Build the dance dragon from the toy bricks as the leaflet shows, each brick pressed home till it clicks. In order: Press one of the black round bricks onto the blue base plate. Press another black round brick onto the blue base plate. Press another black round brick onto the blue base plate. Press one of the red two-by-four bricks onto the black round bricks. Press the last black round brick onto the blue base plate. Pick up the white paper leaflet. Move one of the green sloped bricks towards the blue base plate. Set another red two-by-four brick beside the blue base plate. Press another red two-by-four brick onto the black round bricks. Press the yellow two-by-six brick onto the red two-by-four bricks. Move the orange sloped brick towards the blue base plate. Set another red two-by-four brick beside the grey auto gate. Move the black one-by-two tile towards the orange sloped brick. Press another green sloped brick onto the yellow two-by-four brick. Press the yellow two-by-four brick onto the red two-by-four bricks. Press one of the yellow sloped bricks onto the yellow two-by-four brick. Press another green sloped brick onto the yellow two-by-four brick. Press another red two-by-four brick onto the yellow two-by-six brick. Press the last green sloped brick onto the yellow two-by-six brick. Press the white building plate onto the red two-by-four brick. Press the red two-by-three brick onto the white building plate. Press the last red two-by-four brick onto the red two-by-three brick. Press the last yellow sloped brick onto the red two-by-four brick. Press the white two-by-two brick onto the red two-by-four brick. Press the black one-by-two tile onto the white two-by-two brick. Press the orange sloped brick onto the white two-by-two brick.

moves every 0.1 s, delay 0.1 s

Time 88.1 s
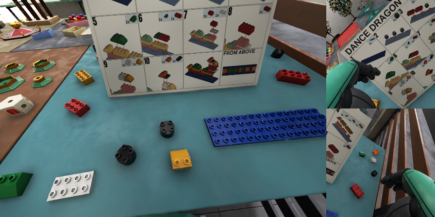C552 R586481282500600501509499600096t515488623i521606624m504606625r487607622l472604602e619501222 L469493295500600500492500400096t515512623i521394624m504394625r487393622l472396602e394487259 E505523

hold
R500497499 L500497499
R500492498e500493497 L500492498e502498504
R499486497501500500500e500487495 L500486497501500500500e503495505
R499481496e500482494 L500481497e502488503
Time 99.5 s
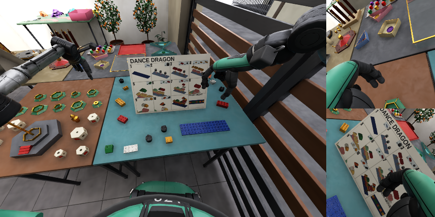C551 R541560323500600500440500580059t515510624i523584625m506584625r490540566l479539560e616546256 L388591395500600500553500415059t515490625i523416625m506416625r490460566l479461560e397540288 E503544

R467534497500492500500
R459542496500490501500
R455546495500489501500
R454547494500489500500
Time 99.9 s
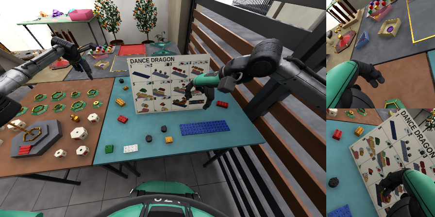C551 R526576322500600499430500571059t515510624i523584625m506584625r490540566l479539560e610555261 L388591395500600500553500415059t515490625i523416625m506416625r490460566l479461560e397540288 E503544

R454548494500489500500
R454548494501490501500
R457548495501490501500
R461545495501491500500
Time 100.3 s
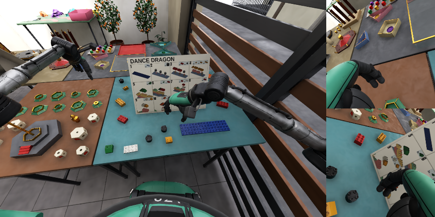C551 R507596320500600499420500560059t515510624i523584625m506584625r490540566l479539560e599566267 L388591395500600500553500415059t515490625i523416625m506416625r490460566l479461560e397540288 E503544

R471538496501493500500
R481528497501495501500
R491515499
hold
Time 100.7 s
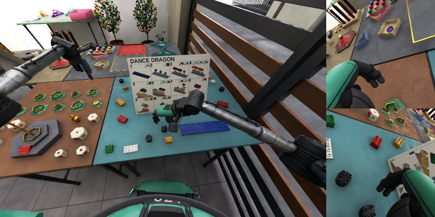C551 R498609319500600500416500554059t515510624i523584625m506584625r490540566l479539560e593572268 L388591395500600500553500415059t515490625i523416625m506416625r490460566l479461560e397540288 E503544

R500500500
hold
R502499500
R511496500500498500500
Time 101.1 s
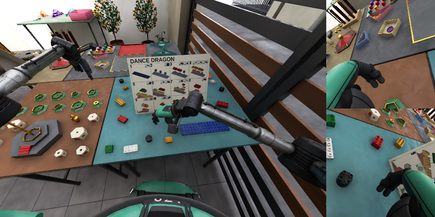C551 R498609319500600500416500554059t515510624i523584625m506584625r490540566l479539560e593572268 L388591395500600500553500415059t515490625i523416625m506416625r490460566l479461560e397540288 E503544

R520495500500496500500
R523499500501496500500
R520504500501497500500
R512504500500498500500
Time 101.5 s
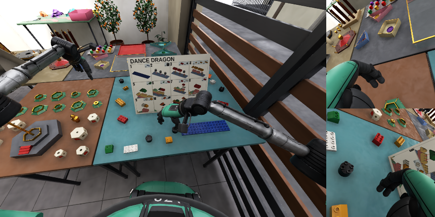C551 R506608319500600501413499549059t515510624i523584625m506584625r490540566l479539560e599569264 L388591395500600500553500415059t515490625i523416625m506416625r490460566l479461560e397540288 E503544

hold
hold
hold
R493499497500505500500
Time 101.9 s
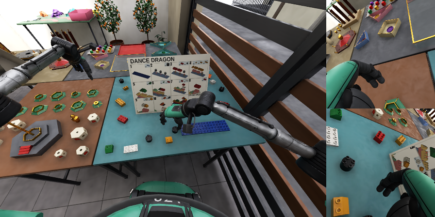C551 R507609319500600501413499549059t515510624i523584625m506584625r490540566l479539560e600569263 L388591395500600500553500415059t515490625i523416625m506416625r490460566l479461560e397540288 E503544

R486498493500511500500
R479497489500516500500
R475497489500519499500
R473497488500521499500e475515508
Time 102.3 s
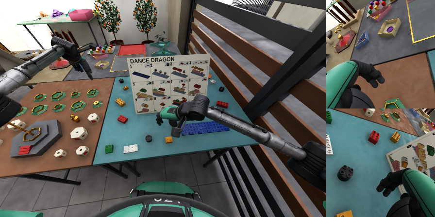C551 R499608316500600500424500565059t515510624i523584625m506584625r490540566l479539560e594574265 L388591395500600500553500415059t515490625i523416625m506416625r490460566l479461560e397540288 E503544

R473497488501521500500
R473497488501521500500
R474499487500521500500
R475500488500519500500
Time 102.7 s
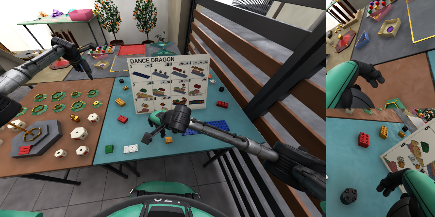C551 R488608311500600500448500585059t515510624i523584625m506584625r490540566l479539560e581581267 L388591395500600500553500415059t515490625i523416625m506416625r490460566l479461560e397540288 E503544

R477501490501517499500
R481503491501514499500
R486505493500511500500
R493504496500506500500
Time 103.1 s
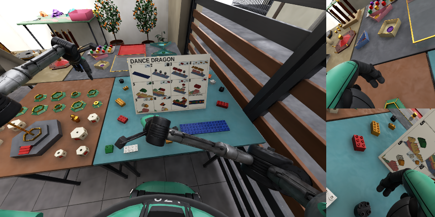C551 R480609307500600501467499594059t515510624i523584625m506584625r490540566l479539560e569586268 L388591395500600500553500415059t515490625i523416625m506416625r490460566l479461560e397540288 E503544

hold
hold
hold
R500508501t500505500i500495500m500495500
R499516502
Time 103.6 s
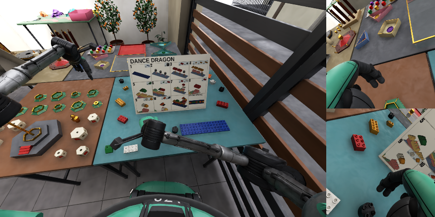C551 R480609307500600501468499595059t515510624i523584625m506583625r490540566l479539560e568586267 L388591395500600500553500415059t515490625i523416625m506416625r490460566l479461560e397540288 E503544

R500520501t500505500i500495500m500495500
R500519500t500504500i500495500m500495500
R501515500t500504500i500495500m500495500
R500510500t500504500i500495500m500495500
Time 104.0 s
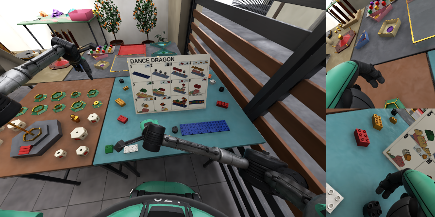C551 R480618307500600501468499595046t515516624i523577626m506576625r490540566l479539560e569587265 L388591395500600500553500415059t515490625i523416625m506416625r490460566l479461560e397540288 E503544

R500505500t500504500i500495500m500495500
Rt500504500i500495500m500495500
Rt500504500i500495500m500495500
Rt500505500i500495500m500495500
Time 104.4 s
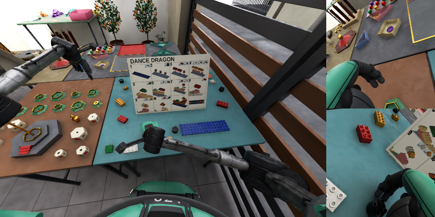C551 R480619307500600501468499595034t515521625i523570626m506570625r490540566l479539560e570588264 L388591395500600500553500415059t515490625i523416625m506416625r490460566l479461560e397540288 E503544

Rt500505500i500495500m500495500
Rt500505500i500494500m500495500
R500498500t499500500i500494500m500500499
R501495500t500506499i500498499m500497499l500500499e501498504
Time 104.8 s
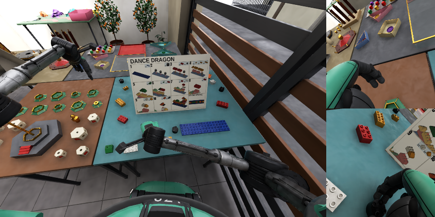C551 R480619307500600501468499595027t515523625i524564626m506566626r490540566l479539560e570588264 L388591395500600500553500415059t515490625i523416625m506416625r490460566l479461560e397540288 E503544

R501485500t501514497i499496498m500494498r500500497l500500498e500496507
R505477501t502518496i499495498m500493498l501500497e503494507
R521478505500495500500t501516496i499494498r500500497
R541486509500491500500i499492498m500492497r500500497l501501497
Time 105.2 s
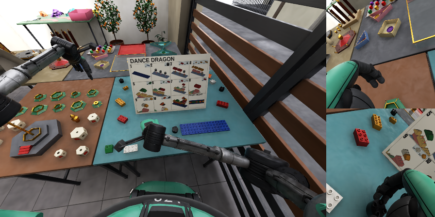C551 R481613308500600501468499595025t515525625i524565625m506566626r490540564l479539558e573585266 L388591395500600500553500415059t515490625i523416625m506416625r490460566l479461560e397540288 E503544

R553492512500489500500t501516496m500491497r500500497
R556494512500488500500t501517496i499491498r500500497l500500498
R556496512500487500500t502519494i499490497m500490496r500500497l500500498
R556496512499487500500t502521494m499489496l500500498e553465479
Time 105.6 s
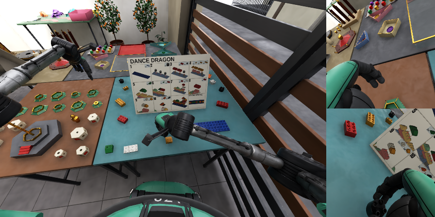C551 R502609312500600502452499588025t515526625i524564626m506566626r490540560l479540555e596576260 L388591395500600500553500415059t515490625i523416625m506416625r490460566l479461560e397540288 E503544

R556496513499488500500i498490497r500501497l500501498e548462478
R556496513500488500500l500501498e541461477
R556498513500488500500
R555498513500488500500r499501499l500501499
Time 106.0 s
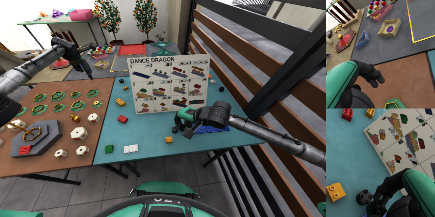C551 R526608317500600502437499578024t515526624i524564625m506565626r490541557l478541552e614560250 L388591395500600500553500415059t515490625i523416625m506416625r490460566l479461560e397540288 E503544

R553499512499488500500
R549501511499489500500
R539505509500491500500r500502499
R527507506500494500500
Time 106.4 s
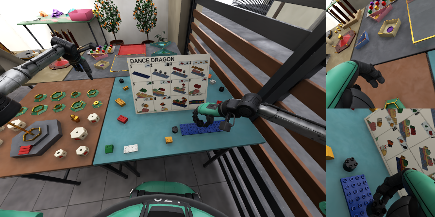C551 R547608322501600502425499567024t515526624i524564625m505565626r490542556l478542551e620550242 L388591395500600500553500415059t515490625i523416625m506416625r490460566l479461560e397540288 E503544

R514505502
R505502500500499500500
hold
hold
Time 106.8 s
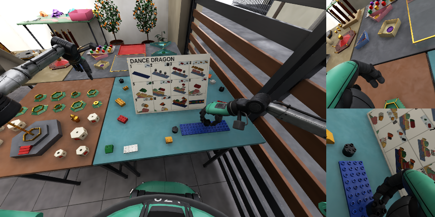C551 R552609323500600502423499564024t515526624i524564625m505565626r490543556l478542551e621549241 L388591395500600500553500415059t515490625i523416625m506416625r490460566l479461560e397540288 E503544

R500501500
R499508500500499500500
R499515499500498500500
R499516499
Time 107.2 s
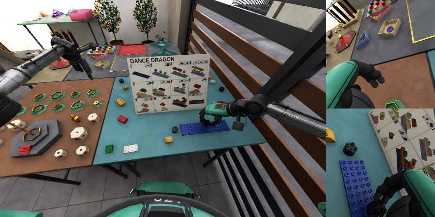C551 R552613323500600502422499563024t515526624i524564625m505565626r490543556l478542551e620550242 L388591395500600500553500415059t515490625i523416625m506416625r490460566l479461560e397540288 E503544

R499513500
R499511500
R500509499
R501508499
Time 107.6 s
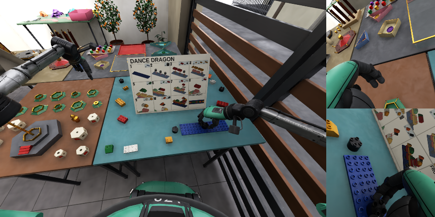C551 R552617323500600502422499562024t516526624i524564625m505565625r490543556l478542551e620552242 L388591395500600500553500415059t515490625i523416625m506416625r490460566l479461560e397540288 E503544

R501508499
hold
R501505499
R501506499
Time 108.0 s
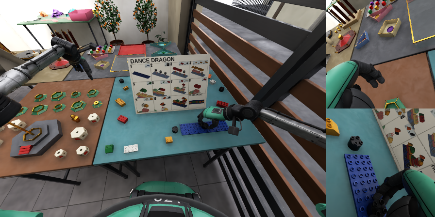C551 R552618323500600502422499562024t516526624i524564625m505565625r490543556l478542551e619552242 L388591395500600500553500415059t515490625i523416625m506416625r490460566l479461560e397540288 E503544

hold
R501507498
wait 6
R501505499t501511498i499495499m500495499
R501503499t499500500i500499500m500499500
R500502500t500499500i500501500m500501500
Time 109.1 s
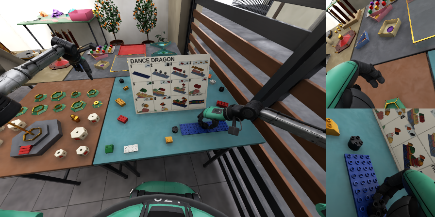C551 R552618323500600502422499562025t515525625i524564626m505566626r490543556l478542551e620552242 L388591395500600500553500415059t515490625i523416625m506416625r490460566l479461560e397540288 E503544

R501500500499500500500t500499500i500502500m500501500
R502487501t500499500i500502500m500502500
R505475505500501500500t500498500i500503500m500503500
R517472519500505500500t500492500i500509500m500509500r500498503l500499501
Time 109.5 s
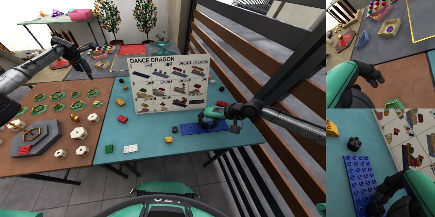C551 R553613324500600502422499563030t515523625i524567626m505568626r490543556l478542551e620551242 L388591395500600500553500415059t515490625i523416625m506416625r490460566l479461560e397540288 E503544

R530477533500508500500t500488500i500514500m500513500r500497504l501497503
R538481541500510500500t500488500i500514500m501513500r500498507l501498505
R539484543500510500500t500493500r500500504
R535485543500510500500r500500503l500500502
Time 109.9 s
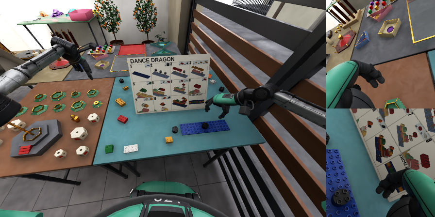C551 R567605339500600501431499572058t515510625i524582626m506583626r490541562l479539556e619550246 L388591395500600500553500415059t515490625i523416625m506416625r490460566l479461560e397540288 E503544

R530485545500511500500r500500502l500500502
R522485548500511500500r500499503
R515485551500511499500r500500502l500500502
R506485553501511499500r500500502e476500540
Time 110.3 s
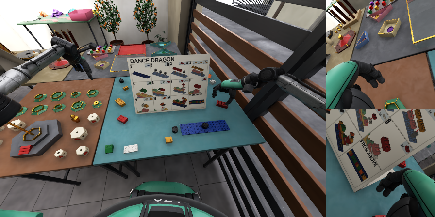C551 R578598361500600500444499583060t515509625i524583626m506584626r490540565l478539558e612553259 L388591395500600500553500415059t515490625i523416625m506416625r490460566l479461560e397540288 E503544

R498485554501511499500l501500502
R491485554501511499500
R486487552501511499500
R484489551501510499500
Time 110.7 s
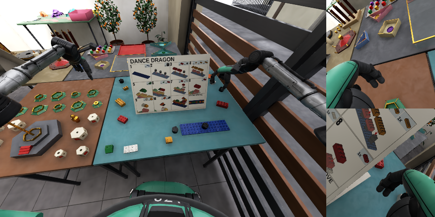C551 R575593380499600500456499590060t515509625i524583626m506584626r490540566l479539560e599551277 L388591395500600500553500415059t515490625i523416625m506416625r490460566l479461560e397540288 E503544

R484491547501509499500
R487497537501507499500
R491502526502505499500
R496503514
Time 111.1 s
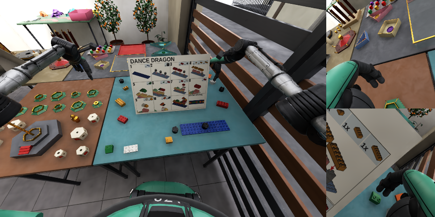C551 R570591396499600500465500594060t515509625i524583626m506584626r490540566l479539560e581545290 L388591395500600500553500415059t515490625i523416625m506416625r490460566l479461560e397540288 E503544

R499501505
hold
hold
hold
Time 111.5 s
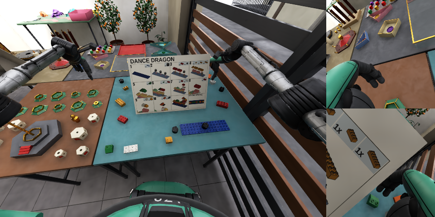C551 R570592397499600501466498594060t515509625i524583626m506584626r490540566l479539560e579545291 L388591395500600500553500415059t515490625i523416625m506416625r490460566l479461560e397540288 E503544

R499501500 L500501500
R499507500499500500500e499510501 L500507500e500512501
R499517500e499525502 L500517500e501529501
R500527500e500538502 L500527500499500500500e502543502
R500527502e501541501 L500528501e502545502
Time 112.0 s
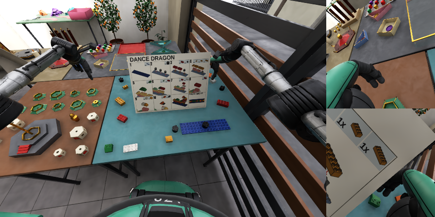C552 R569593396499600501466499594060t515509625i524583626m506584626r490540566l479539560e579548290 L388592393500600500553500415059t515490625i523416625m506416625r490460566l479461560e397545287 E503544

R500525501e502540501 L500526500e501543501
R499520500e503539501 L500520499e501541501
R500511499e504537502 L500512499e501538502
R500503499e502526502 L500503499e503529502
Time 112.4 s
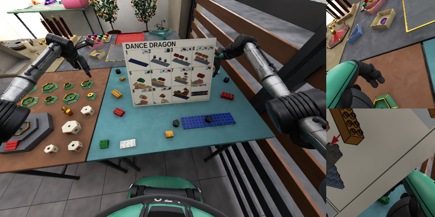C554 R569592392500600501466499594060t515509625i524583626m506584626r490540566l479539560e580555286 L387591389500600500553500415059t515490625i523416625m506416625r490460566l479461560e397553283 E503544

R500497500e500511501 Le504513501
R500495500501500500500e498500500 L500496500501500500500
R500499498
hold
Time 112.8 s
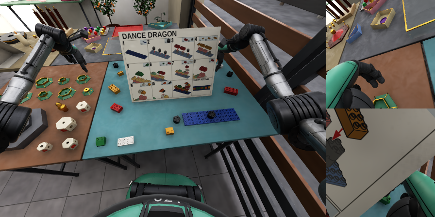C555 R569588390500600502466498594060t515509625i524583626m506584626r490540566l479539560e579554285 L387587387500600501553501415059t515490625i523416625m506416625r490460566l479461560e398553282 E503544

hold
B504492494
L500500500 B510479484
B515467475
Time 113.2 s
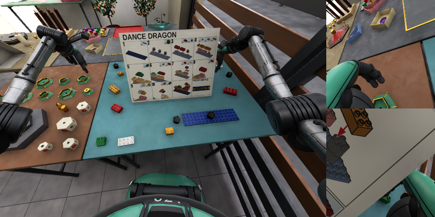C555 R570587390501600502466499594060t515509625i524583626m506584626r490540566l479539560e584555285 L388588387501600501553500415059t515490625i523416625m506416625r490460566l479461560e402553284 E503544

B517464472
B514470476
B507484487
hold
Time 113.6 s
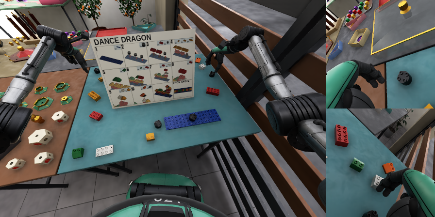C556 R569590390499600501466499594060t515509625i524583626m506584626r490540566l479539560e578554284 L387587387499600500553501415059t515490625i523416625m506416625r490460566l479461560e396553281 E503544

hold
hold
hold
hold
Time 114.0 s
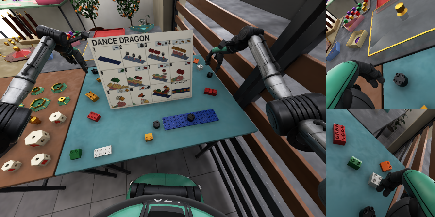C555 R569588390500600502466498594060t515509625i524583626m506584626r490540566l479539560e580555285 L387588387500600501553500415059t515490625i523416625m506416625r490460566l479461560e399553282 E503544

hold
hold
hold
hold
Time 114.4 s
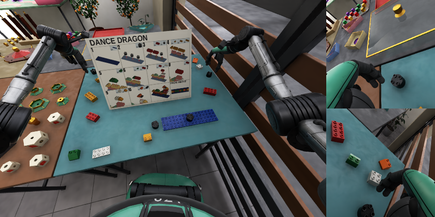C555 R569588390500600502466498594060t515509625i524583626m506584626r490540566l479539560e580555285 L387588387500600501553500415059t515490625i523416625m506416625r490460566l479461560e398553282 E503544

hold
R502509501t500504500i500495500m500495500
R502518501500501500500
R501524501i500495500m500494500
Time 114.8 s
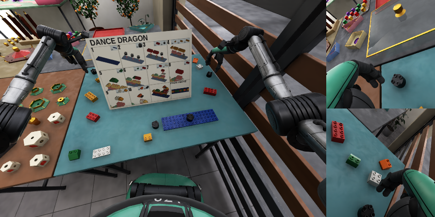C555 R570591390500600501466499594055t515511625i524581626m506581626r490540566l479539560e579555285 L387588387500600501553500415059t515490625i523416625m506416625r490460566l479461560e398553282 E503544

R501523501t500504500i500495500m500494500
R501518500i500494500m500494500
R500512499t500504500i500494500m500494500
R500505499t500504500i500494500m500494500
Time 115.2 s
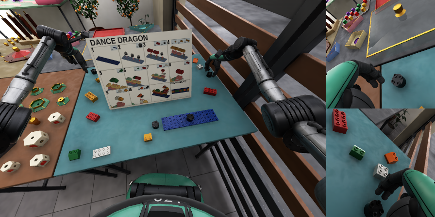C555 R570599391500600501467499594044t515515625i524574626m506574626r490540566l479539560e577557284 L387588387500600500553500415059t515490625i523416625m506416625r490460566l479461560e398553282 E503544

Rt500505500i500494500m500494500
Rt500506500i500494500m500494500
Rt500506500i500494500m500494500
R500500500t500506500i500494500m500494500
